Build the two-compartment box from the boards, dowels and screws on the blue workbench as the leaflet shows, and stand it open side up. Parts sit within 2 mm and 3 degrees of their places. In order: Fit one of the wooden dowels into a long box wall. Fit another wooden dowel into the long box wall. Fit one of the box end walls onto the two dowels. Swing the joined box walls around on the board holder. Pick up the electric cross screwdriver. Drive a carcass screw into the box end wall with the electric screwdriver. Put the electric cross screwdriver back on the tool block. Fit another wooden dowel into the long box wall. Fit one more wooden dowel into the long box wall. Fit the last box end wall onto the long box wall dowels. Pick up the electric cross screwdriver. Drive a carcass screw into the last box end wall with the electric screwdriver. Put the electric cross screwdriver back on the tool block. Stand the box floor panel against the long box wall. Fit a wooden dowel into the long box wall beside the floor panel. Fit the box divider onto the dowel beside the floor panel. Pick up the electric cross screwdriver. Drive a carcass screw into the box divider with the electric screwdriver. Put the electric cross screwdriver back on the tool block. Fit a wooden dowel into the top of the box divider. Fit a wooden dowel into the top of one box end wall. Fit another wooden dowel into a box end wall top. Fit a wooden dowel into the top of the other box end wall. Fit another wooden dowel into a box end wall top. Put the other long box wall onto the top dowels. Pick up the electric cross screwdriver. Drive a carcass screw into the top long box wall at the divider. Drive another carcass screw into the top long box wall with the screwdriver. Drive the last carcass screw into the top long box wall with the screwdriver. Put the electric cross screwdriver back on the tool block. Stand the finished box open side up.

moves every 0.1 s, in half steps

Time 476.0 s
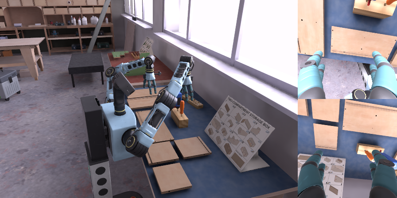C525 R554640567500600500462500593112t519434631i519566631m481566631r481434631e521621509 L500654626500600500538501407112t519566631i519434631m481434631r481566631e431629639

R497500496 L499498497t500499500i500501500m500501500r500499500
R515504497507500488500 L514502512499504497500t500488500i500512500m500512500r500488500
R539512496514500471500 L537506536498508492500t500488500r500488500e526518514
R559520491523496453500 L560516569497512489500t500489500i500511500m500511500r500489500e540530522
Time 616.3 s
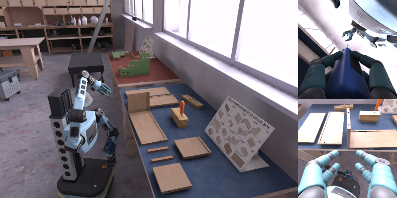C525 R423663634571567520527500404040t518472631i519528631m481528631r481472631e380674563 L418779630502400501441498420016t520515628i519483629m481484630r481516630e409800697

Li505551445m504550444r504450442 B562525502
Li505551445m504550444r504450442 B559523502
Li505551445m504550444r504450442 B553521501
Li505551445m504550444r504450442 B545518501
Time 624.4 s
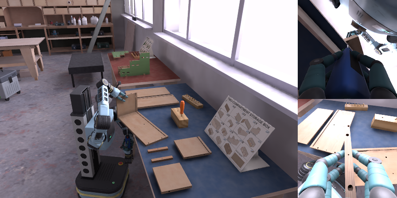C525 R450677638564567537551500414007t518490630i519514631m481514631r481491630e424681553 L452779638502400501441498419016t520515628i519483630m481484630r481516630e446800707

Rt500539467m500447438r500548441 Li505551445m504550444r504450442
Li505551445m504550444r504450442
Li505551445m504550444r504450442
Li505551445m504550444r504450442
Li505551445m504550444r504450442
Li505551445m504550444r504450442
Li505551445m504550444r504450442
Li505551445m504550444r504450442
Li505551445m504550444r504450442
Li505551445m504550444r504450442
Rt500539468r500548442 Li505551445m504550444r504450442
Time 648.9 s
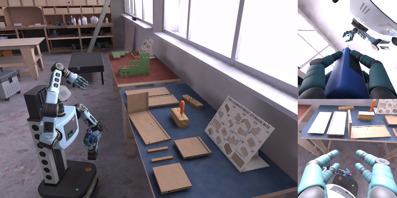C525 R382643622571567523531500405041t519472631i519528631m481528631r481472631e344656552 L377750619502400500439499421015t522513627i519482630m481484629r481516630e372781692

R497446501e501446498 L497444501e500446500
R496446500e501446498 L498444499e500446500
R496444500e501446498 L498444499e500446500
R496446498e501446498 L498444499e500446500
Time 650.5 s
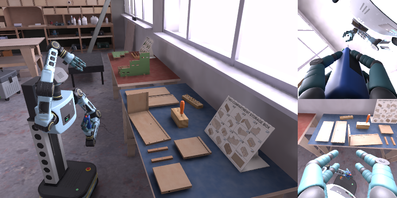C525 R382608622571567523531500405041t519472631i519528631m481528631r481472631e344621552 L377715619502400500439499421015t522513627i519482630m481484629r481516630e372745692

R496446498e501446498 L497442501e500446500
R498444499e500446500 L497442501e502444501
R497446501e503446499 L497444501e500444500
R497444501e502444501 L498444499e500444500
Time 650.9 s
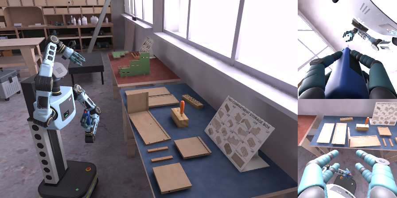C525 R382599622571567523531500405041t519472631i519528631m481528631r481472631e344612552 L377706619502400500439499421015t522513627i519482630m481484629r481516630e373736692

R497444501e500444500 L498442499e500444500
R497444501e500444500 L498442499e500444500
R497444501e500444500 L497442501e500444500
R496442500e500444500 L497442501e502444501
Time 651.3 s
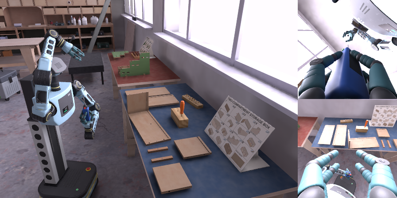C525 R382590622571567523531500405041t519472631i519528631m481528631r481472631e344603552 L377697619502400500439499421015t522513627i519482630m481484629r481516630e372727692

R496444498e501446498 L497444501e500444500
R496444498e501446498 L498442499e500444500
R498444499e501446498 L498442499e500444500
R497444501e500444500 L498442499e500444500
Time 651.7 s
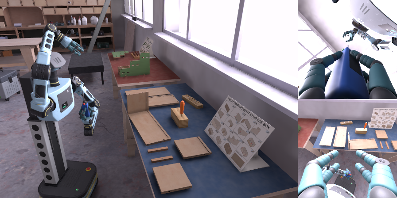C525 R382582622571567523531500405041t519472631i519528631m481528631r481472631e344594552 L377689619502400500439499421015t522513627i519482630m481484629r481516630e372718692

R497444501e500444500 L497442501e500444500
R497444501e500444500 L497442501e500444500
R497448501e502446496 L497446501e500444500
R496454500e504446493 L498452499e499446497
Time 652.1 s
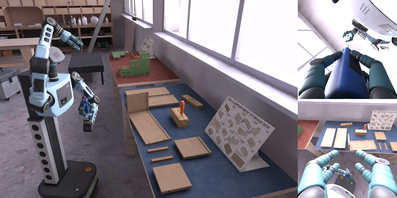C525 R382573622571567523531500405041t519472631i519528631m481528631r481472631e344584552 L377680619502400500439499421015t522513627i519482630m481484629r481516630e372709692

R496462498e505452491 L498460499e499452497
R496470498e504464493 L498468499e499462497
R498478499e501476498 L498476499e501476498
hold
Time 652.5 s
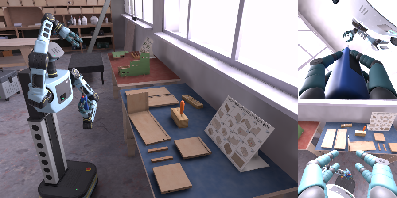C525 R382566621571567523531500405041t519472631i519528631m481528631r481472631e344578550 L377673619502400500439499421015t522513627i519482630m481484629r481516630e372702691

hold
hold
hold
R498518474507516504500 L498488470510494485500
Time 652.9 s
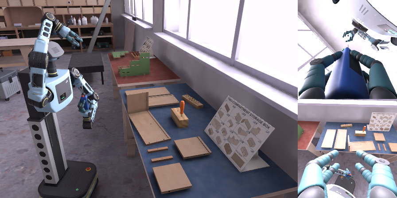C525 R382566622571567523531500405041t519472631i519528631m481528631r481472631e344577550 L377673619502400500439499421015t522513627i519482630m481484629r481516630e372702691

R501540448513530509500 L499478438522486469500
R506562419519548515500 L501472410530480453500
R511574401522556519500 L502472396534476446500
R510580394525562521500 L502476396533474440500
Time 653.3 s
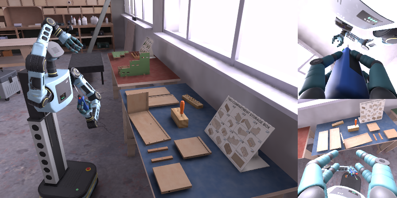C525 R383576609570570512505512401041t519472631i519528631m481528631r481472631e344579541 L377669605478404484451526417015t522513627i519482630m481484629r481516630e378699687

R508582393525564521500 L500480404528472436500
R507582395525564521500 L501484414523472433500
R510582394524564522500e491534425 L502486421518472430500
R510582394526564523500e487538427 L506486430511474429500
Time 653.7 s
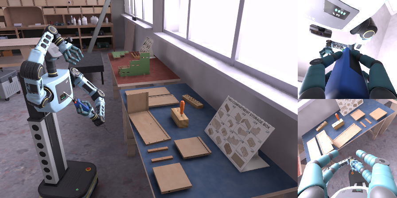C525 R385588593565576501473524407041t519472631i519528631m481528631r481472631e344585528 L376667592452418469474547416015t522513627i519482630m481484629r481516630e387693681

R511582392526566523500 L509486437508476427500
R510584394524566522500 L513484448503480427500
R510582394524564522500 L515482456499482427500e557426474
R512582395524564522500 L519480465493486425500
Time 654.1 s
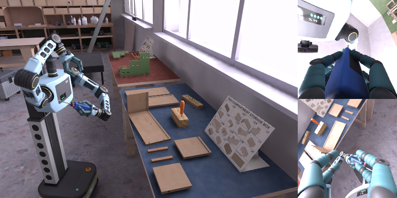C525 R387604573552585490435532431041t519472631i519528631m481528631r481472631e341593515 L378666581425448460509552415015t522513627i519482630m481484629r481516630e396683676

R510582394524564522500 L522478471491490425500
R510584394524564522500 L525474479489496424500
R512582395525564521500 L527470488488500425500
R512582395525564521500e472572446 L531468497486506426500
